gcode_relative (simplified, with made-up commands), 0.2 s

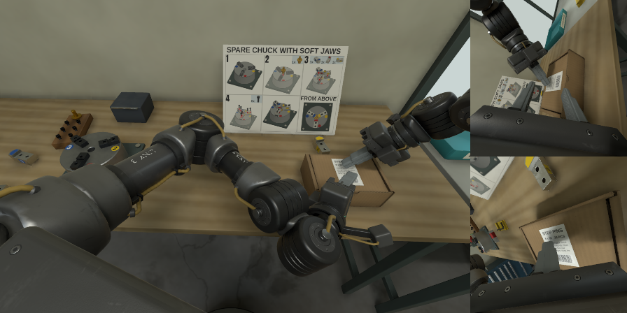R 589 -114 98, -10 56 -82, 15 -81 -57, 0. L 466 -102 136, 90 -35 -27, -33 -12 -94, 53. Base. Head 22 47. Camera 123 30 527, 63 25 -73, 37 -93 0

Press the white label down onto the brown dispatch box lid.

T1 G91 G1 X-5.5 Y-0.9 Z-7.6 A0.0 B0.0 C0.0 S0.2
T2 G91 G1 X-3.0 Y9.4 Z5.6 A0.0 B0.0 C0.0 S66.3
